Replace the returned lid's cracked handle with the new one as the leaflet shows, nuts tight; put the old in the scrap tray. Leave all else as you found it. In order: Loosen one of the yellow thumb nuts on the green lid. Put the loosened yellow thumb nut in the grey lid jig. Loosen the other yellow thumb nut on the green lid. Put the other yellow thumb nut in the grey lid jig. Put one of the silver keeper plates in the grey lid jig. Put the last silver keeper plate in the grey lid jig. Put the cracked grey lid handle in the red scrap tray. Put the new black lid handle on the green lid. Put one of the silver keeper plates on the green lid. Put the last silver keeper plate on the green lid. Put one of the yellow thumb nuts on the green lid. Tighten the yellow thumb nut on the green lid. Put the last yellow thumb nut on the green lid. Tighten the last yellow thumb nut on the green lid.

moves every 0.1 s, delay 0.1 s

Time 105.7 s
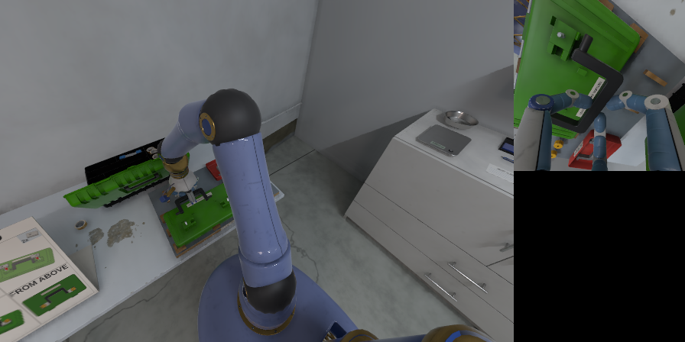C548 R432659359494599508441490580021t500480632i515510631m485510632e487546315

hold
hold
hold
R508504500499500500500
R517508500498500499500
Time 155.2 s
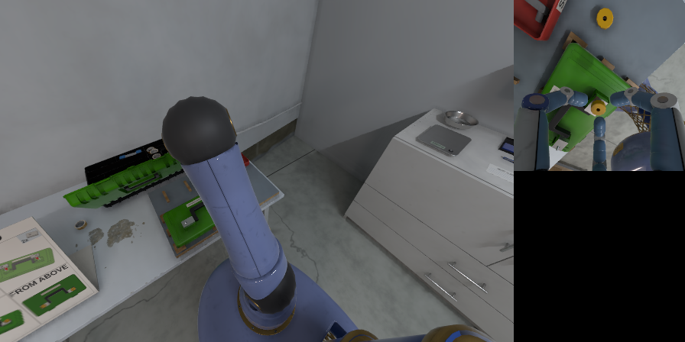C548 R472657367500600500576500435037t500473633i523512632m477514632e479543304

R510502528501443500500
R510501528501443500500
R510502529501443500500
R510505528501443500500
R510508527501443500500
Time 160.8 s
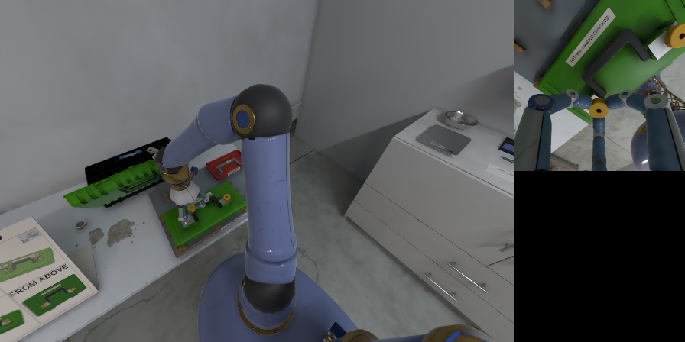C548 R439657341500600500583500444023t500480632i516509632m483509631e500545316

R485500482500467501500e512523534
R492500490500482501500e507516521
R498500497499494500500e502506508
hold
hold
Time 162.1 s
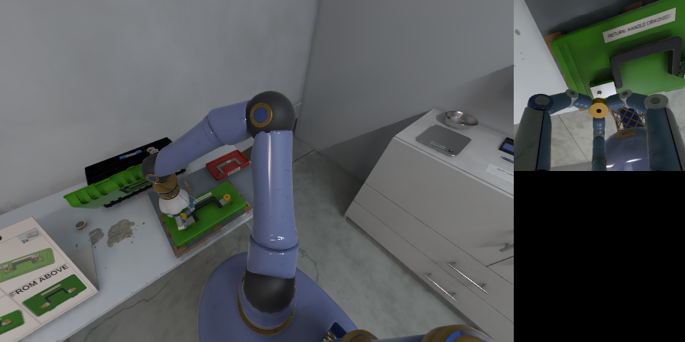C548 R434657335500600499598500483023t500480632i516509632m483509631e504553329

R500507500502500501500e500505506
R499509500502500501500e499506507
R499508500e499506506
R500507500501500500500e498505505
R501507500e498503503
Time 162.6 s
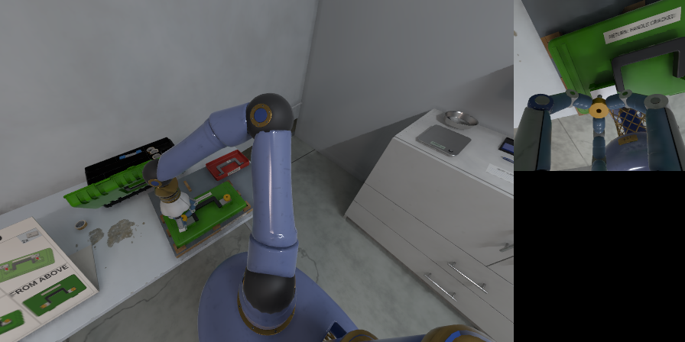C548 R434661335499600502598501483023t500480632i516509632m483509631e504556332

R500507500i495496496
R500506500
R500504500
R500503500
R500502500
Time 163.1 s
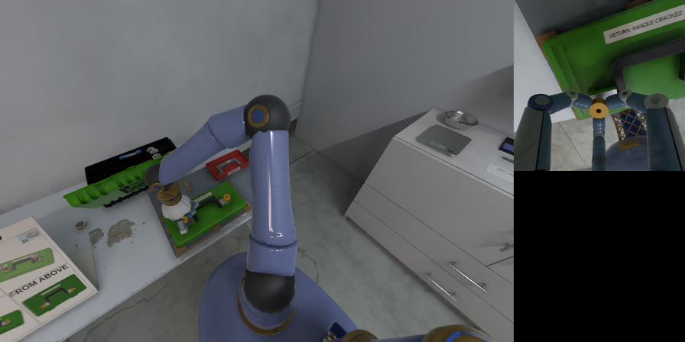C548 R434664335499600502598501483023t500480632i517508631m483509631e502557333

R500501500
hold
hold
R500500500500525500500
R500500500499550501500
R500500500499559501500
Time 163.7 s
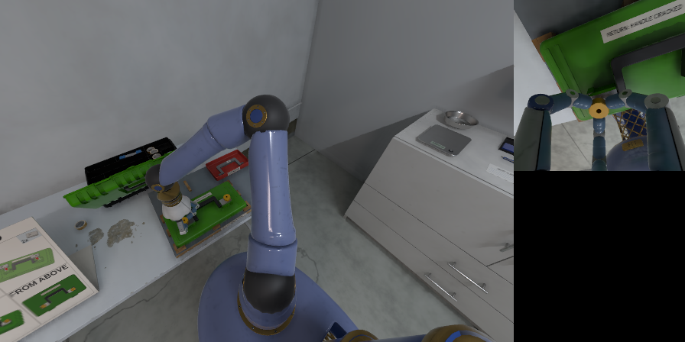C548 R434664334500600502595501469023t500480632i517508631m483509631e501556332

R500500501499559501500
R500500501499560501500
R500500501499560501500i494498498m505496498
R500500500499559500500
R500500500499559500500
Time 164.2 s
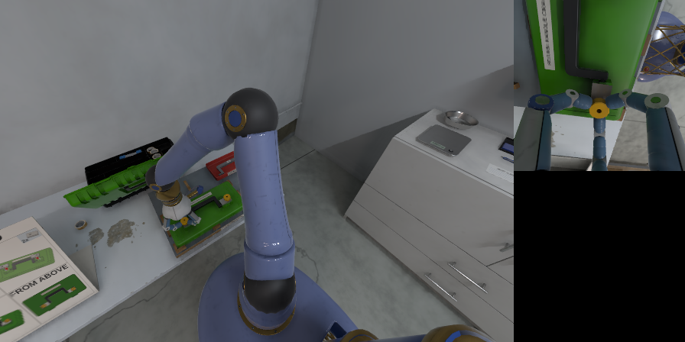C548 R434664335499600502514502401023t500480632i517508631m484510631e494548321

R500500501499560501500
R500500500500560501500
R500500500499559500500
R500500500499559500500
R500500500499560501500
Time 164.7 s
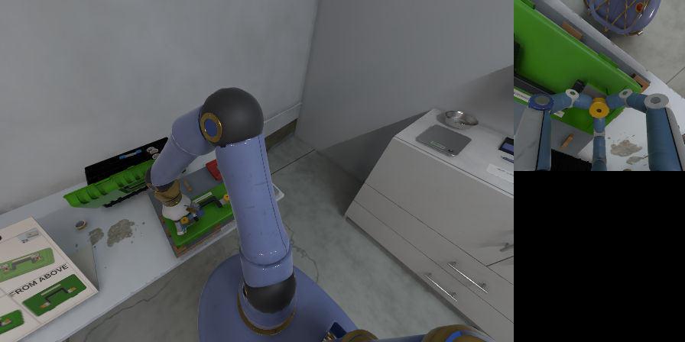C548 R434664335500600501417501444023t500480632i517509632m483510632e488544312

R500500500499560501500e493498492
R500500500499559500500
R500500500499559500500
R500500500500560501500
R500500500500560501500
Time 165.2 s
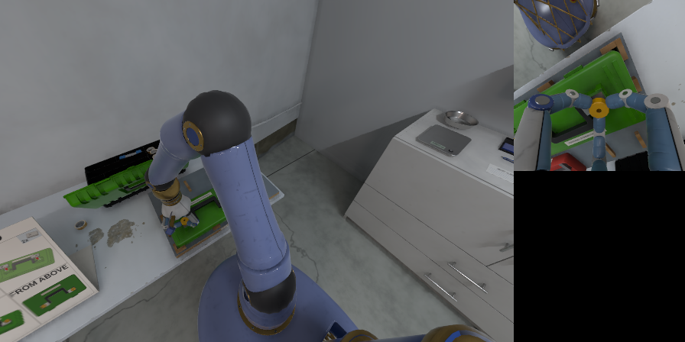C548 R434664335500600500414500550023t500480632i517509632m483509632e483543307

R500500500499559500500
R500500500499559500500
R500500500500560500500
R500500500500560501500
R500500500500559501500
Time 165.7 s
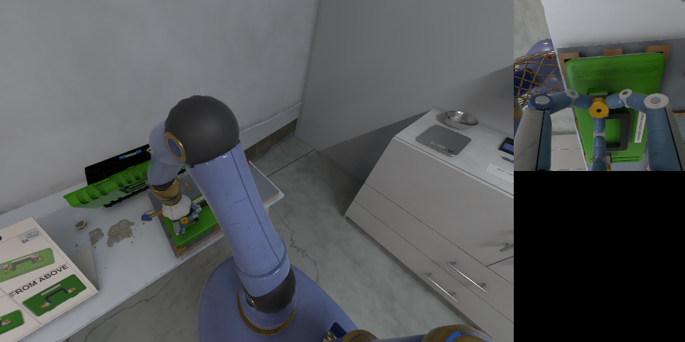C548 R434664335500600500497500600023t500480632i517509632m483509632e479542302

R500500500499559500500
R500500500499560500500e495500495
R500500500500560500500i493498496m505495496
R500500500500559500500
R500500500500559500500
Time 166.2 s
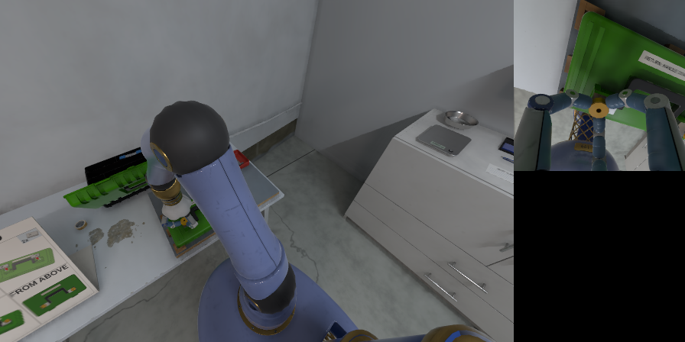C548 R434664335500600500593500536023t500480632i517509632m483509632e476542298

R500500500500560500500
R500500500500558500500
R500500500500549500500e489502487
R500500500499539500500e478505476
R500501500499534500500e466511464
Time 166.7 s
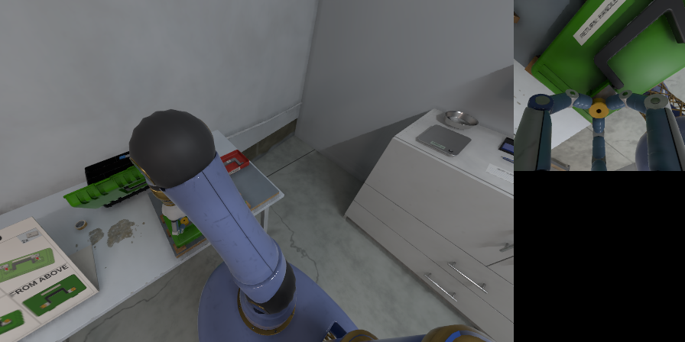C548 R434664335500600501578500437023t500480632i516509631m483509632e472543293

R499500500500526500500i495497498m506497497e467513465
R499499501501513500500
hold
R500500501
hold
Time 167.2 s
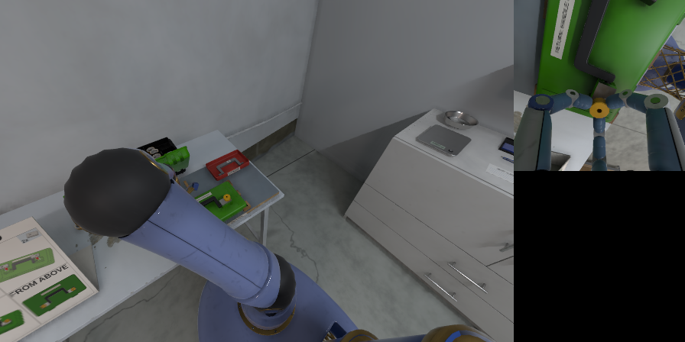C548 R434664335500600500548500412023t500480632i517509632m483510632e460546281

Rt500502499i496498498m503497498
R500500501500498500500t500501500i499500500m501500500e497502497
R500500501500496500500t500499500i501500500m499500500e496502496
R500500500500494500500t500498500i501501500m499501500e497502498
R500500500500483499500t500497500i502501500m498501500
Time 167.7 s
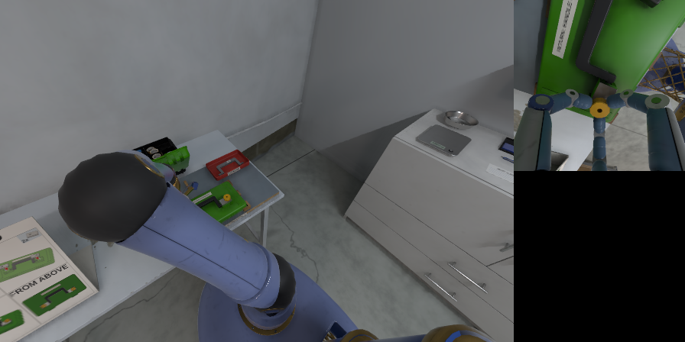C548 R434664335499600500551501414025t500480632i518510633m482510632e460547280

R500501500500462499500t500497500i502501500m498501500
R500500500500446500500i502501500m498501500
R501499501500441501500
R501499500500440500500i501501500
R500500500501440500500t500499500
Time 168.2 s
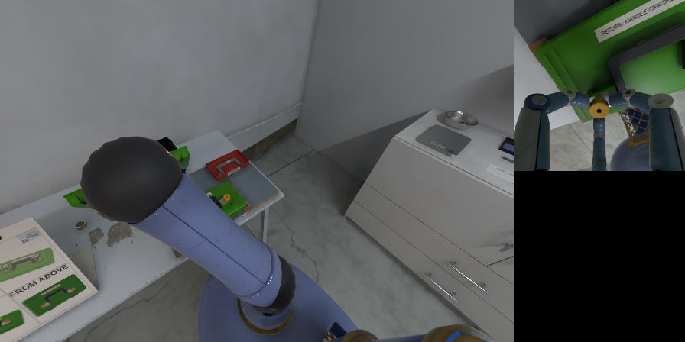C548 R434664335500600500598500480031t500476632i520511633m480512632e463545284

R500500500501440500500m499501500
R500500500500441500500i501500500
R500500500500441500500
R500499500500440500500
R500499500500441500500
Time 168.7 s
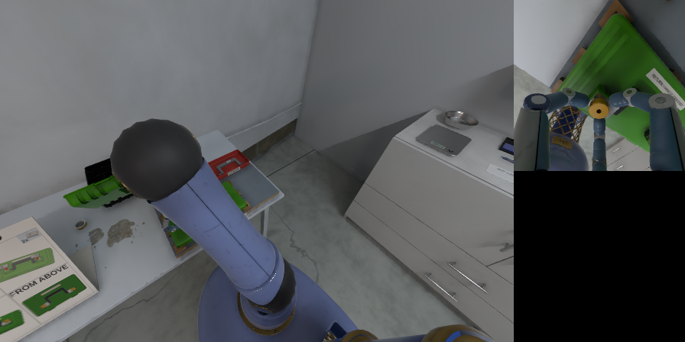C548 R434664335500600500560500580033t500476632i521512633m479512633e469543290

R500500500500441500500
R500500501500440500500
R500500500500440500500
R500499500500441500500
R500499500500441500500
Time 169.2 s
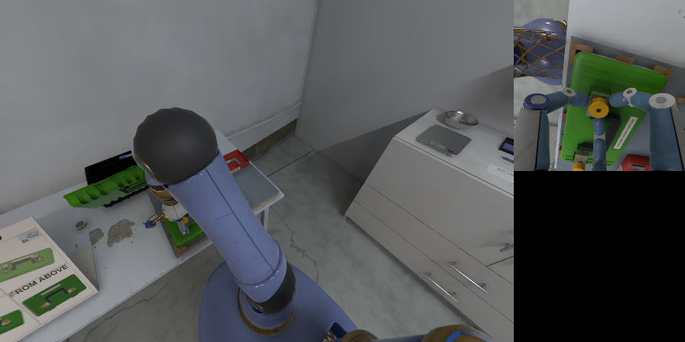C548 R434664335500600500454500589033t500476632i521512633m479513633e473543295

R500500500500441500500
R500500500500440500500
R500500500500440500500
R500500500500441500500
R500500500501441500500
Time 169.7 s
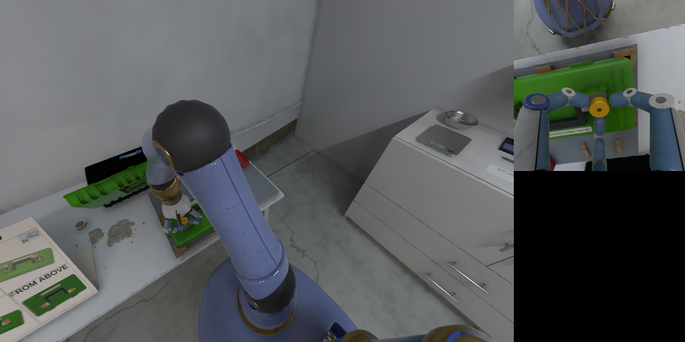C548 R434664335500600500400500498033t500476632i521512633m479513633e477542299

R500500500501440500500
R500500500500440500500
R500500500500441500500
R500499500501441500500
R500499500501441500500
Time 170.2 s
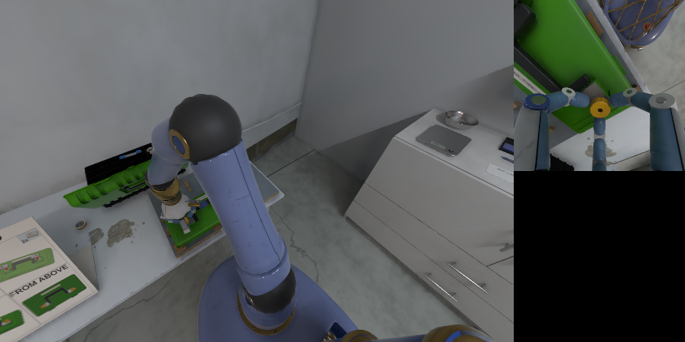C548 R434664335500600500458500409033t500476632i521512633m479513633e480543304

R500500500500440500500
R500500500500440500500
R500500500501441500500
R500500500501441500500
R500500500500452500500e511503514
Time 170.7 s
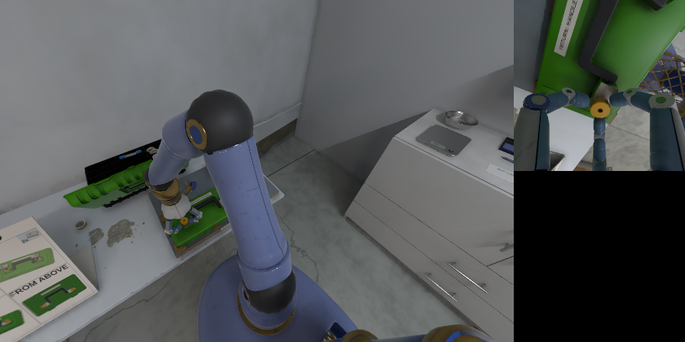C548 R434664335500600501564500423033t500476632i521512633m479513633e484544309

R500500500500475500500
hold
hold
hold
R501499500t500505501i495498500m504497500
R501499499500502500500e504500502
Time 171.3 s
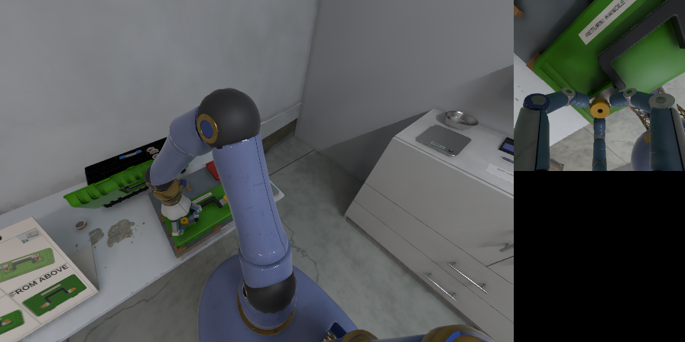C548 R434664335500600501585500448033t500476632i521512633m479513633e487545312

R500499499500503500500i495498500m504497500e504501504
R500500500499503500500t500501500i498499500m504498500e503501504
R500500500499504500500t500499499i499499499m501500499e501501502
R500500500500509500500t500502498i496498497m503498498e500500499
R500500500500528500500t500504497i493496496m506496496
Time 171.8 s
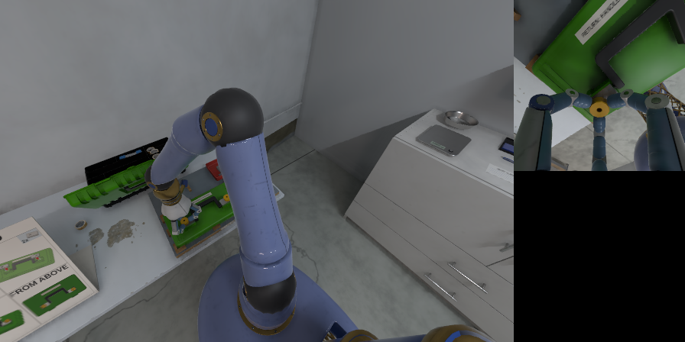C548 R434664334500600500583500444025t500479633i518510633m483510633e488545314

R500500500500548500500t500505497i492496495m507495495
R500500500500558500500m506496496
R500499500500560500500t500504498i493497496e489496485
R500499500500560500500
R500499500500559500500
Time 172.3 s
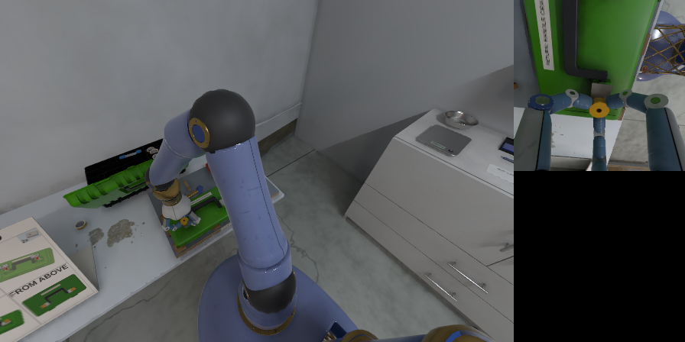C548 R434664334500600500513500401023t500480632i517509632m483510632e484543308

R500500500499559500500
R500500500499560500500
R500499500500560500500
R500499500500559500500
R500500500499559500500
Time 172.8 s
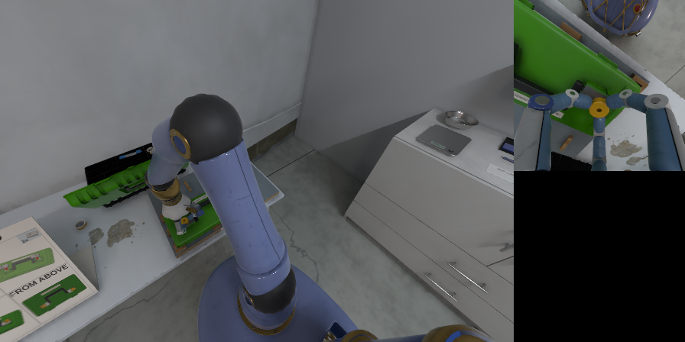C548 R434664334500600500417500445023t500480632i517509632m483510632e480543303

R500500500499560500500
R500499500499560500500
R500499500500560500500
R500500500500560500500
R500500500500559500500
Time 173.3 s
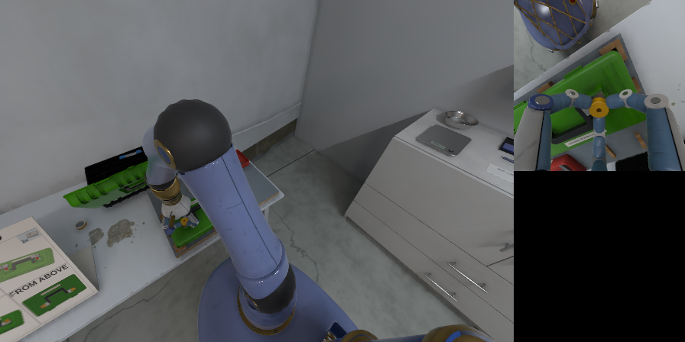C548 R434664334500600500414500551023t500480632i517509632m483510632e477542299

R500499500499559500500m506495496
R500499500499560500500
R501500500500560500500
R500500500500560500500
R500499500500560500500
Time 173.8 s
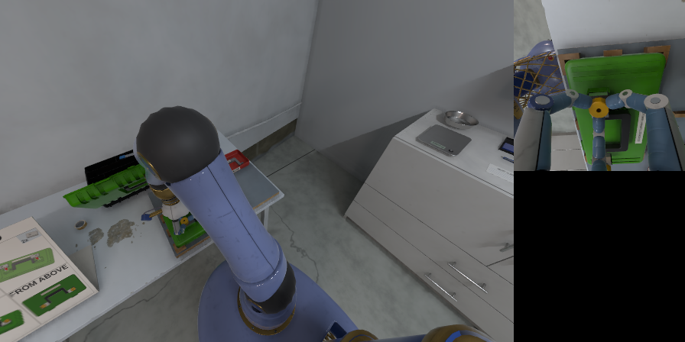C548 R434664335500600500508500600023t500480632i517509632m483509632e473542295

R500499500500559500500
R500500500500559500500
R500500500500559500500
R500499500500560500500
R500500500500560500500
